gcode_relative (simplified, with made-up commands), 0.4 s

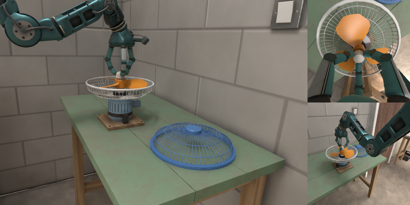R 550 170 205, 0 0 -100, -82 -58 0, 30, tips 0 -22 152, 19 11 152, -23 13 152. Base. Camera 484 -697 336, 22 94 -28, 98 -21 5

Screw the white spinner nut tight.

G91 G1 X-1.6 Y0.6 Z10.3 A0.0 B0.0 C0.0 S41.4
M100 (thumb) 0.0 -5.8 1.0
M100 (index) 5.6 2.3 0.7
M100 (middle) -2.7 1.8 0.7
